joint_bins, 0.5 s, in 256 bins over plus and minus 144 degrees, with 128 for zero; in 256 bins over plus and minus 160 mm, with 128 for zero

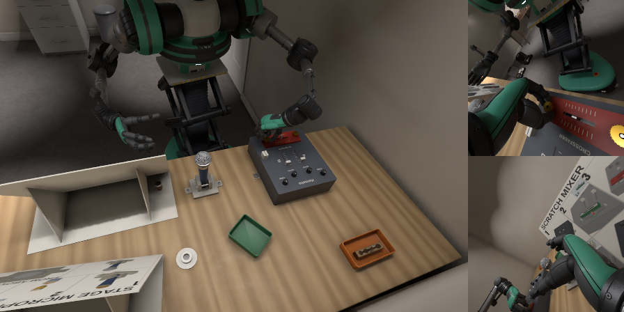R joints -37 26 32 127 142 -32 -4, 393 -299 213, 45 88 16, 89 -46 0, 96, tips 15 -12 123, 21 106 124, 4 106 125, -13 107 122, -28 104 102. L joints 81 27 -74 69 109 -99 -102, 493 85 102, 1 -2 -100, 82 57 0, 17, tips 15 -31 124, 24 -63 125, 6 -62 125, -10 -43 56, -22 -42 51. Torso joints 219. Base. Camera 978 -385 744, -54 37 -76, 48 87 8

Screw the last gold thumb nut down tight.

128 128 128 128 128 128 128 255 128 128 128 128 128 128 128 128 128 128 128 128 128 128 128 131 123 124 123 127 121 113 55 128 142 132 129 119 130 128 120 131 128 128 128 128 128 128 128 128 128 128
